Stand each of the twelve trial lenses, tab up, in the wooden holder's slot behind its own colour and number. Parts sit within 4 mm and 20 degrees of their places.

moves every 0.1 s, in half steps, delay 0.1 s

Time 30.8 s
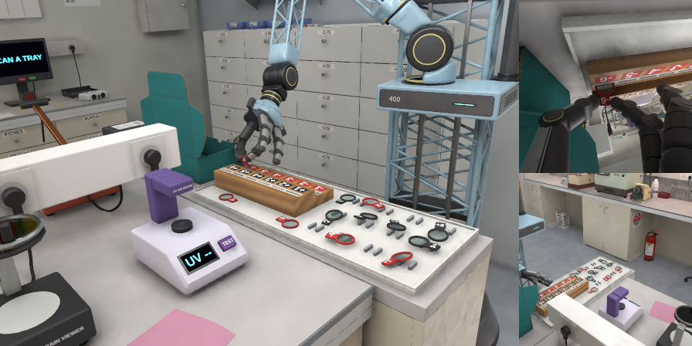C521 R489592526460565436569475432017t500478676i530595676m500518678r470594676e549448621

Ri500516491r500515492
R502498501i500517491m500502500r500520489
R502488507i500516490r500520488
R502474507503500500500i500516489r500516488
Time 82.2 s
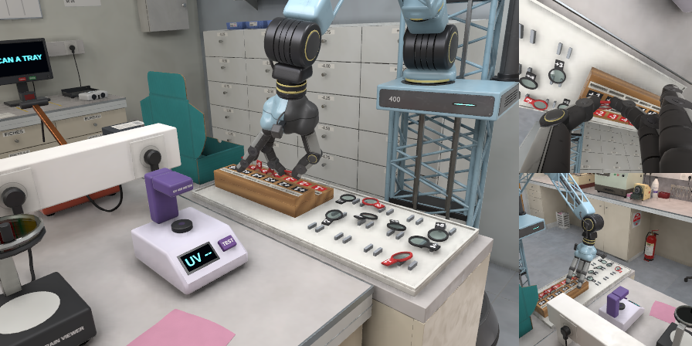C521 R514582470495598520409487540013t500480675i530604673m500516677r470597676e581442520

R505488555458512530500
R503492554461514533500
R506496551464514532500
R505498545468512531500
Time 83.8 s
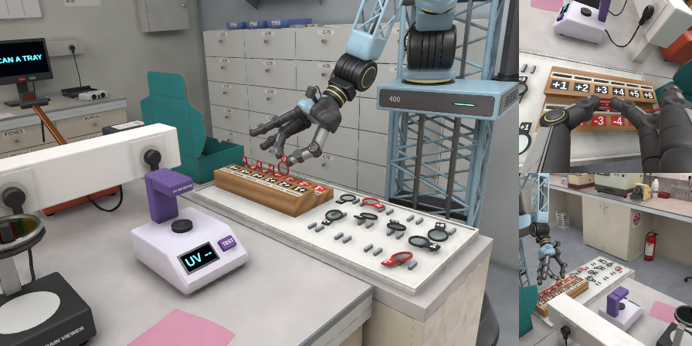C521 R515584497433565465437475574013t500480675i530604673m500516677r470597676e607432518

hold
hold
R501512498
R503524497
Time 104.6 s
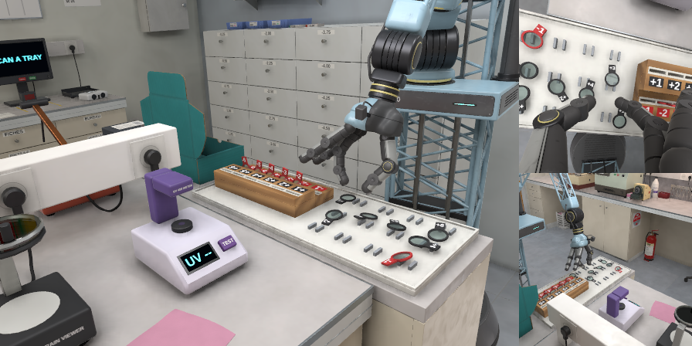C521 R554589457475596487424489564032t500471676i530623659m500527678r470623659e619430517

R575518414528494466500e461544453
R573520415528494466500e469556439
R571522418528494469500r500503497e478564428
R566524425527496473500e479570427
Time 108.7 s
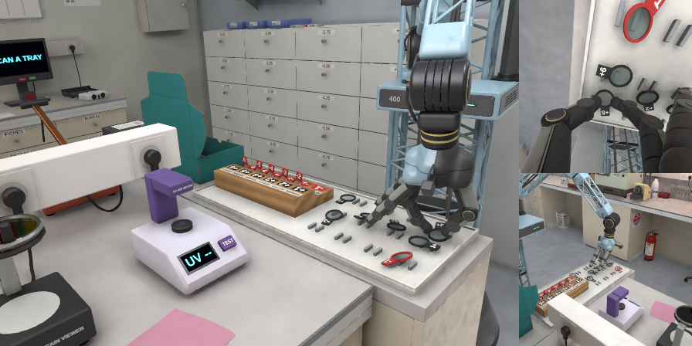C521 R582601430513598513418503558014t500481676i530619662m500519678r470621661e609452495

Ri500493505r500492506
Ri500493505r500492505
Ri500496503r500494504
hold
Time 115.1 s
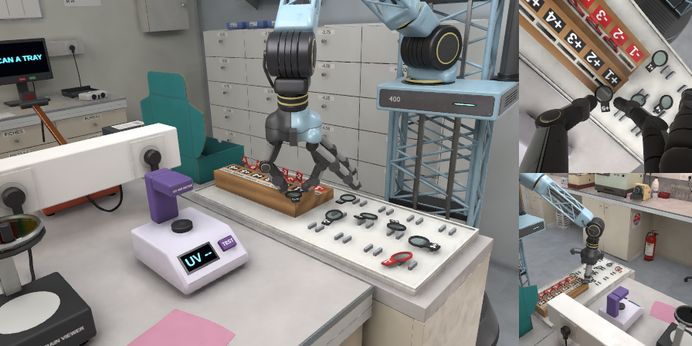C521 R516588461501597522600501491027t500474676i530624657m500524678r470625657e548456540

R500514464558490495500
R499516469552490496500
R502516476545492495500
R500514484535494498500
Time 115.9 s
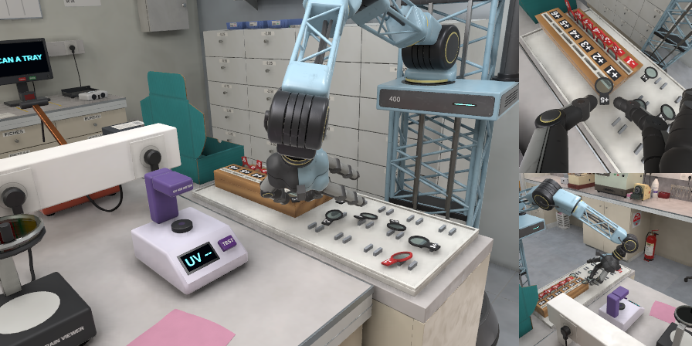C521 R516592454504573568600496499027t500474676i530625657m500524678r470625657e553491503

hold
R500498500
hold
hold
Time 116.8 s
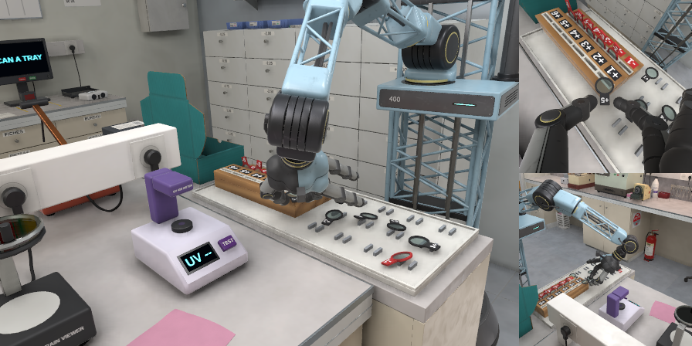C521 R516593454504573568600496499027t500474676i530625657m500524678r470625657e553492503

R500502500t500505500m500496500
hold
Rt500505500m500496500
Rt500505500m500496500
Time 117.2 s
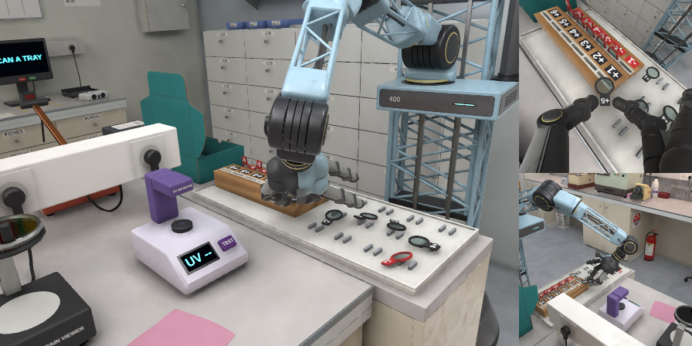C521 R516593454504573568600496499021t500477676i530625657m500522678r470625657e553492503

R500500500t500505500m500496500
Rt500505500m500496500
Rt500501499m500497499r500499501
Rt500503498i500496503m500493497r500496503
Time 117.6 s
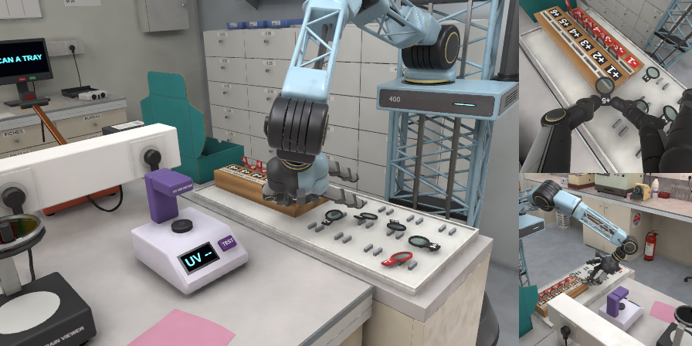C521 R516593454504573568600496499015t500481676i530625657m500519679r470625657e553492503

Rt500506497i500493506m500488495r500493506
R500498500i500493506r500493506
R500492500t500507497i500492506r500492506
R499482502499500502500i500492506r500492506
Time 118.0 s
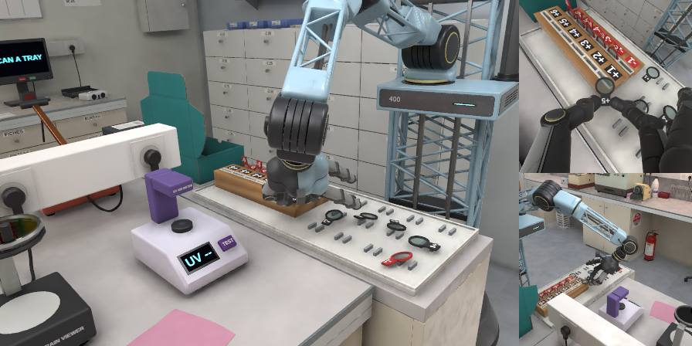C521 R516593454504573568600496499013t500481675i530618662m500517677r470619662e553491503

R494472511489504507500i500492506r500492506
R487468523476510511500t500507498i500492505r500492505
R477468538463514517500i500492505r500492505
R472472547457518519500i500492505r500492505e482384611
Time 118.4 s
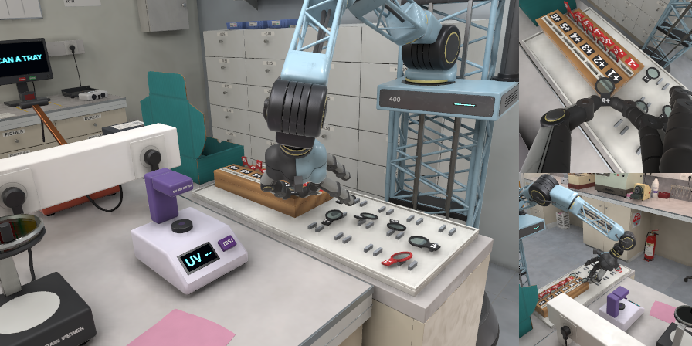C521 R514589456502578562600500497013t500481675i530610668m500518677r470610668e552483509

R473474550452520518500i500492505r500492505
R468474556448522517500
R465474559445524517500
R464476564443526516500
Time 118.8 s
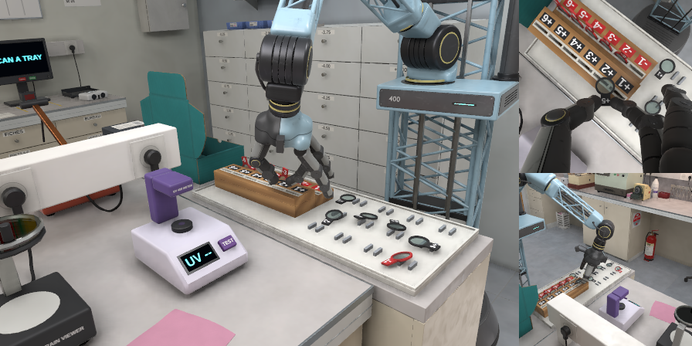C521 R508584466495594534598511481013t500481675i530601674m500518677r470601674e550459533

R463480565443526513500
R459482567444528512500
R459484567444528512500
R460488566447526511500
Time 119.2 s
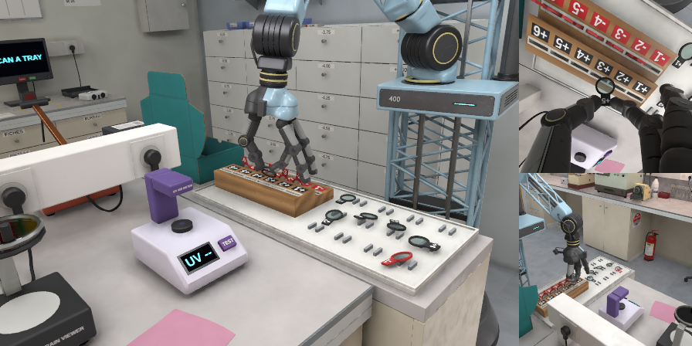C521 R500581478487599497590511459013t500481675i530599675m500518677r470599675e555441559

R463490562450524511500
R464492558451522510500
R466494555455520508500
R467496551459518506500
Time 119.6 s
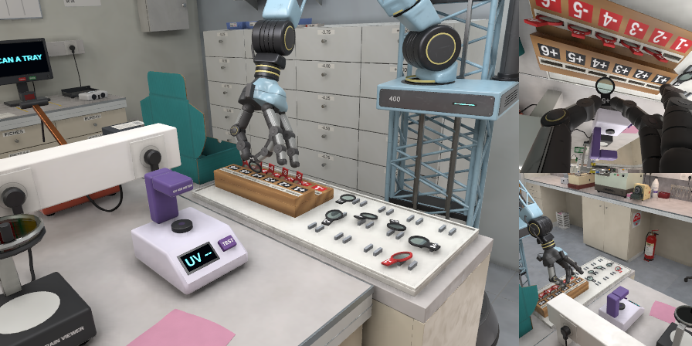C521 R492578492474589462580498440013t500481675i530599675m500518677r470599675e559433583

R470498547459518506500
R472502544461518504500
R475504544461516504500
R477508535468512505500
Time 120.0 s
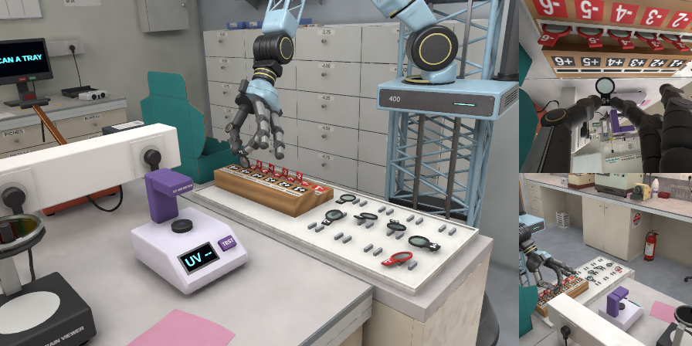C521 R486577501465575444571483432013t500481675i530599675m500518677r470599675e554439603

R486510524479508504500
R494510511489502501500
R497506503
hold
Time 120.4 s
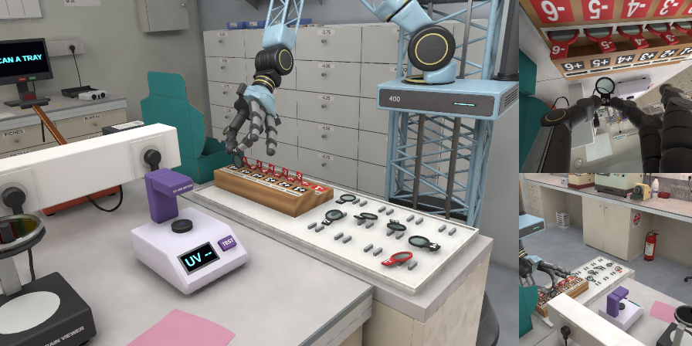C521 R483579505461566436569474432013t500481675i530599675m500518677r470599675e550444611

hold
hold
hold
hold
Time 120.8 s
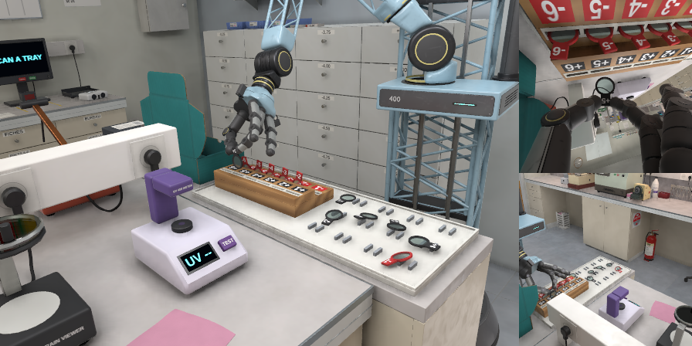C521 R483579505461565435569474432013t500481675i530599675m500518677r470599675e550444611

hold
R502512501
R500524503
R500526503
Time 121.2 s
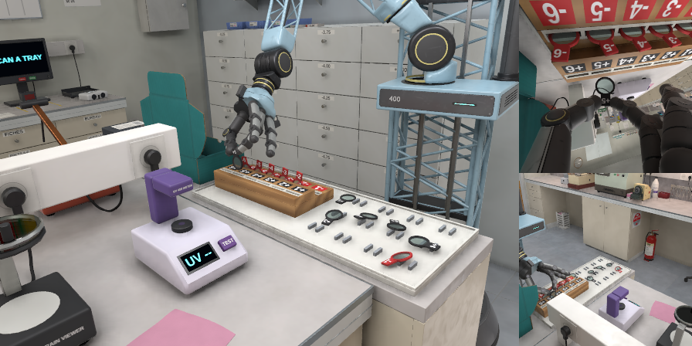C521 R483581505461565435569474432013t500481675i530599675m500518677r470599675e548446611

R499520502
hold
hold
hold
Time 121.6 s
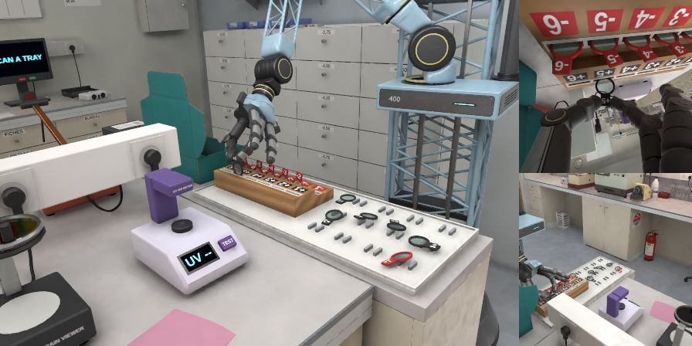C521 R483584506461565435569474432013t500481675i530599675m500518677r470599675e547447610

hold
R500508500
R500516500
R500516500
R501512498t500505498m500492498
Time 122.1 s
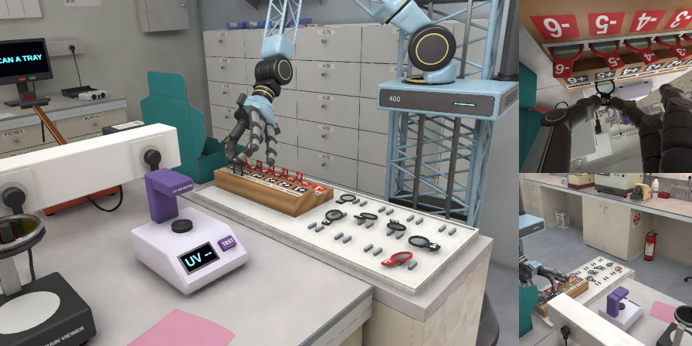C521 R483586506461566435569474432013t500481675i530599675m500518677r470599675e545448609

R501506498t500502499m500497499
Rt500499500m500501500
R500500500500502500500
Rt500499500
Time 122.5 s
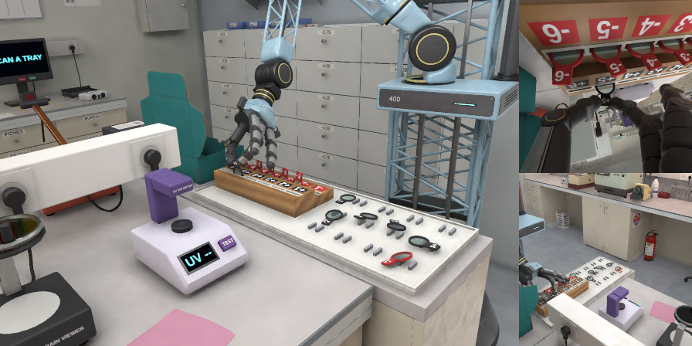C521 R483587506461565435569474432015t500480676i530599675m500519678r470599675e545449608

Rt500499500m500501500
Rt500497500m500502500
Rt500497500m500503500
Ri500502499m500502500r500502499
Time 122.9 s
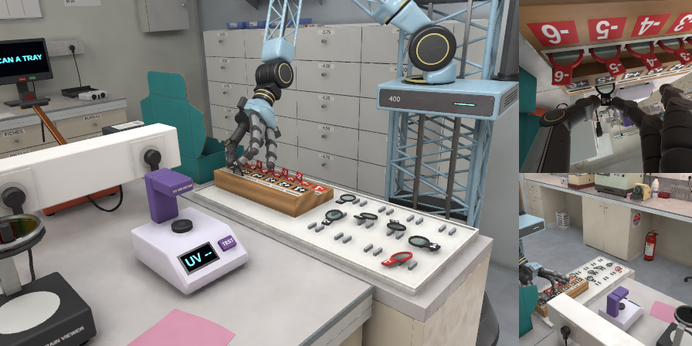C521 R483587505460565436568474432018t500479676i530599675m500520678r470599675e545448608

Rt500498500i500513492m500501500r500513492
R500498503i500514491r500515491
R502486507t500499500i500514491r500514491
R505472509t500499500i500513490r500511491
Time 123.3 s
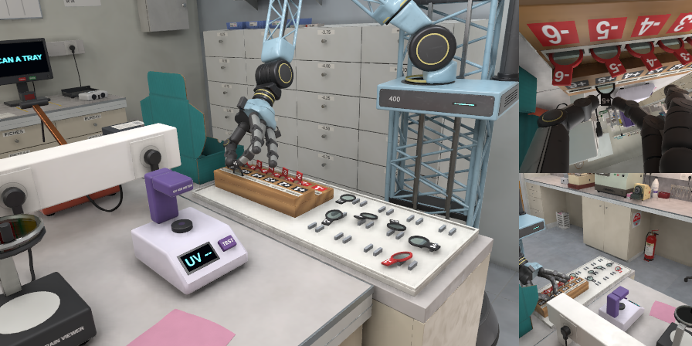C521 R483587506460565436568474432022t500476676i530608670m500522678r470609669e545448608

R520460498500500497500i500512491r500510491
R535456479502500494500t500498500i500506495m500502500r500509492
R564466456505502484500t500495500m500505500r500510491
R588476435508504478500i500505496
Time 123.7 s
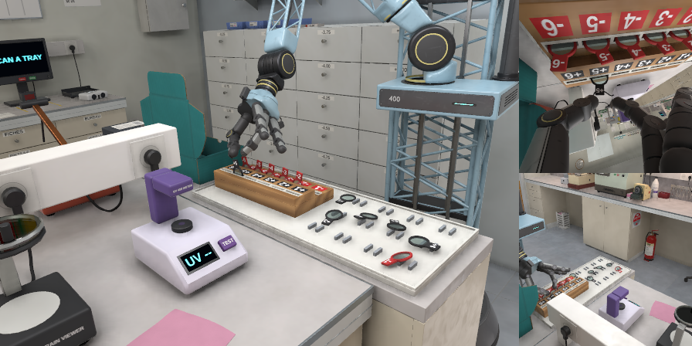C521 R488579504462567436567473431024t500475676i530621661m500523678r470619662e553440606

R598492430510506475500r500505496
R598502430512506476500r500505496
R586506441511506480500i500503497
R574508449513504484500r500501499
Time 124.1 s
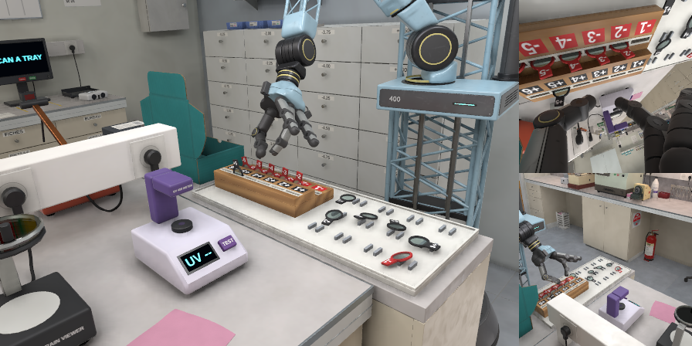C521 R509578490472577443559467426032t500471676i530623659m500527678r470624657e562431587

R566510453511504486500r500501499
R558510457510504488500
R550510463510506490500
R546510468511506493500
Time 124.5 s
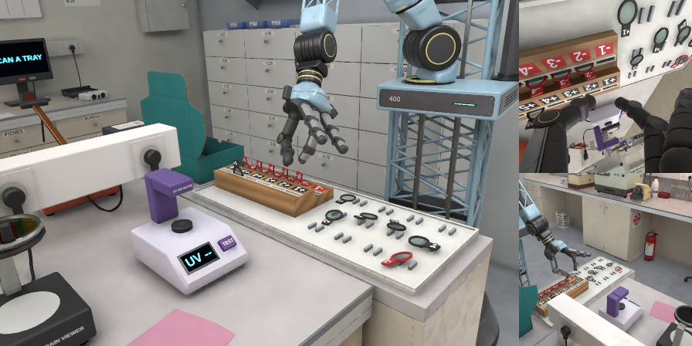C521 R522580480477583449553467422032t500471676i530622659m500527678r470624658e569427572

R546510468511504493500
R543510468511504493500
R539510470509504495500
R537510470508504496500
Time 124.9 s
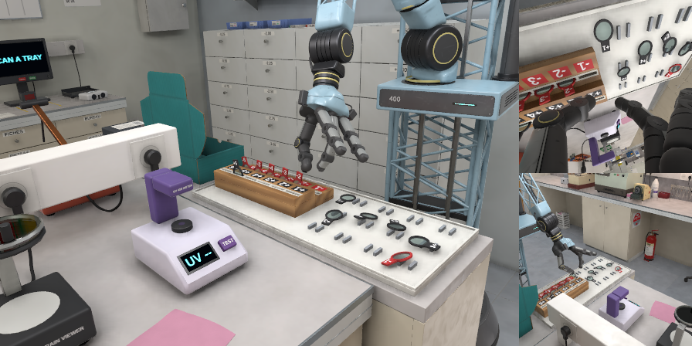C521 R530582475480587456549470418032t500471676i530622659m500527678r470624658e575426562

R537510473508504496500
R536512475509506495500
R536512475511506496500
R537514473511504496500
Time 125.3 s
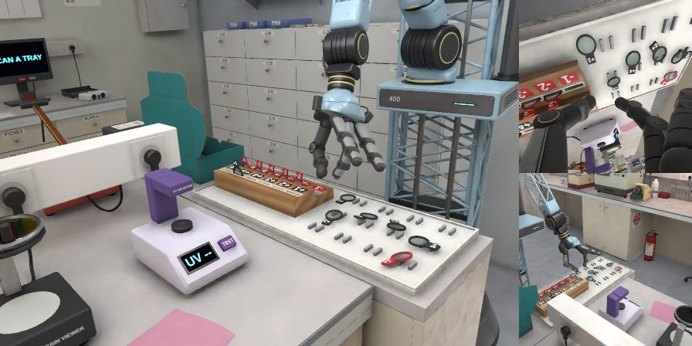C521 R538585469481590461545473415032t500471676i530622659m500527678r470624658e583425550

R538514472510504498500e537506448
R538518472511506496500e535510446
R539520470513506497500e535512446
R542522467513506497500e530514447
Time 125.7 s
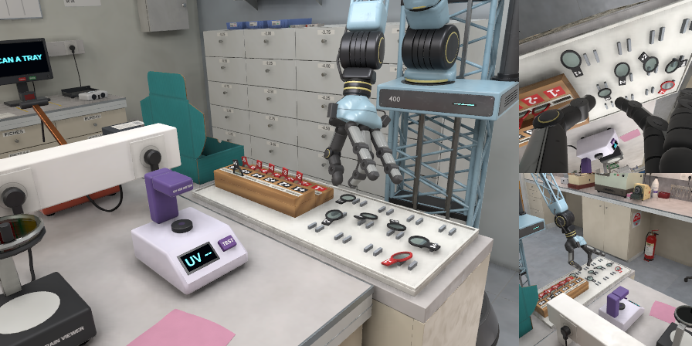C521 R545588463483594469541479412032t500471676i530622659m500527678r470624658e590426539

R545530467514506498500e529520439
R543536468515508497500e530526434
R531534474
R517528485506502499500
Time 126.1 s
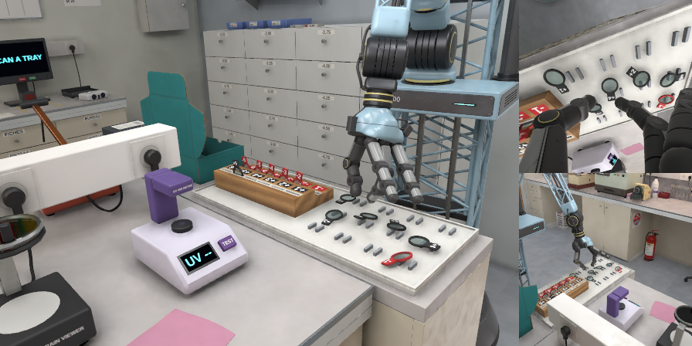C521 R554594457483596480536487408032t500471676i530622659m500527678r470624658e596431527

hold
R500506500
hold
R500500500
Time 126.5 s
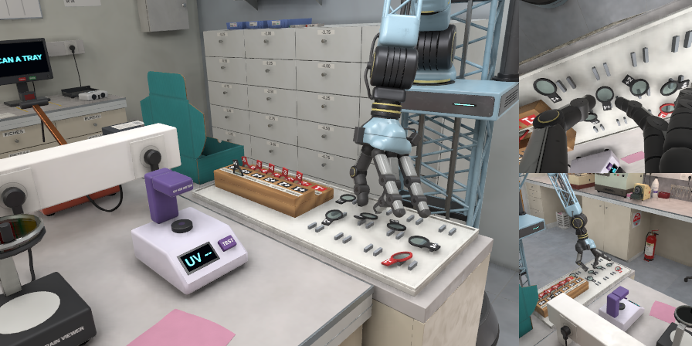C521 R556598455483597482535489407032t500471676i530622659m500527678r470624658e598433522

hold
hold
hold
R500508497504500498500
R499514494508500496500
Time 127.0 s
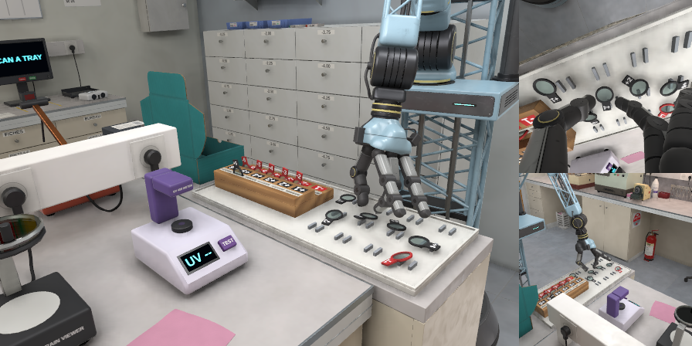C521 R556598455483597482536489407032t500471676i530622659m500527678r470624658e598433522

R498516496
R497514497
R500508500
hold
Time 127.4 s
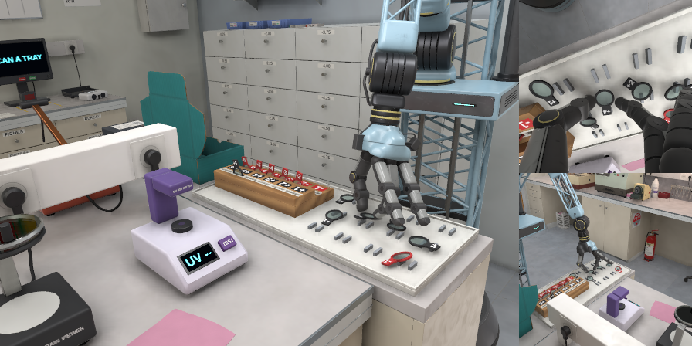C521 R556601454485598486535492407032t500471676i530622659m500527678r470624658e596436519

R500502500
Rt500502500i500502498m500499500r500501499
Rt500505500m500495500
hold
Rt500505500i500503497
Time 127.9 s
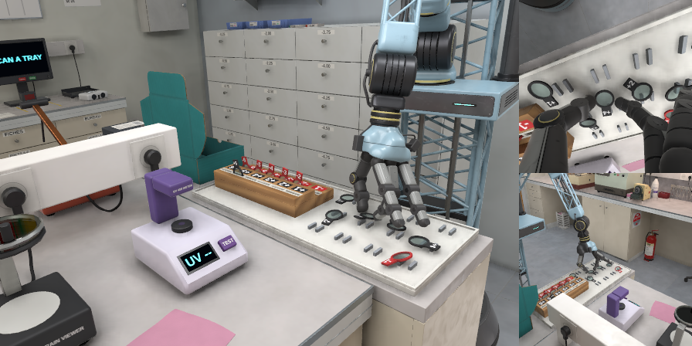C521 R556602454485598486535492407030t500472676i530622660m500526678r470623659e596436519

Rt500505500m500495500
Rt500505500
Rt500505500m500501500
Rt500505500m500501500
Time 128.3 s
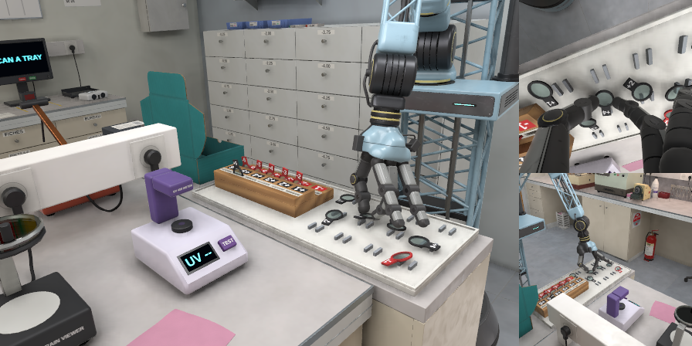C521 R556601454485598486535492407020t500477676i530621660m500521678r470623659e596436519

Rt500505500
Rt500505500
Rt500505500
Rt500502499m500497499
